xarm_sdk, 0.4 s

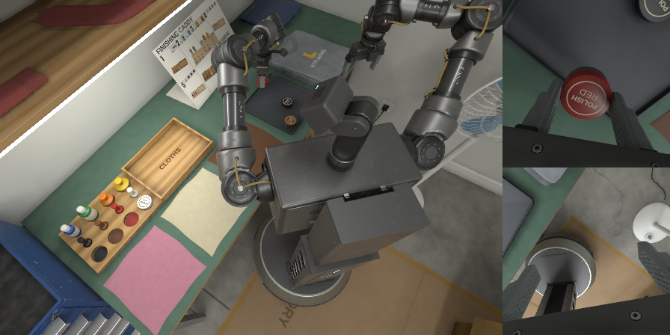R 505 -266 192, 0 0 -100, 9 -100 0, 110. L 638 88 94, 0 1 -100, -96 28 1, 53. Base. Camera -212 279 958, 45 -6 -89, -20 -98 -4
right.set_servo_cartesian([505.4, -265.8, 191.7, -180.0, 0.2, 5.4])
right.set_gripper_position(850)
left.set_servo_cartesian([638.1, 87.6, 94.1, 179.7, 0.3, -106.0])
left.set_gripper_position(407)
base.move(0.0, 0.0, 0.0)

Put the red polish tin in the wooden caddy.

right.set_servo_cartesian([505.0, -264.3, 191.4, -180.1, 0.2, 5.5])
left.set_servo_cartesian([637.0, 89.0, 94.5, 179.7, 0.3, -105.7])
left.set_gripper_position(364)
base.move(0.5, -0.2, 12.4)
